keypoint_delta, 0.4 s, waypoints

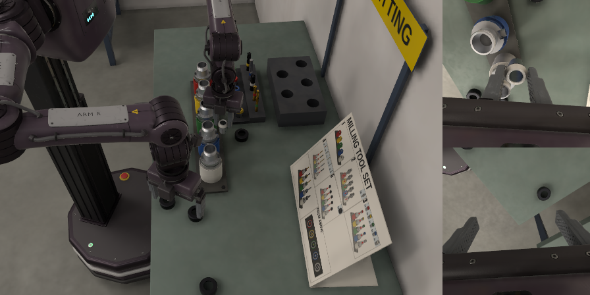R -109 863 536, -1 100 0, 90 1 -44, 110. L -1 972 893, 0 100 0, 97 0 -24, 32. Base. Camera 1174, -1 78 63, 100 1 0

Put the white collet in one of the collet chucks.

R499500500501500499501500499 L460498443490500499511500499 B500500500
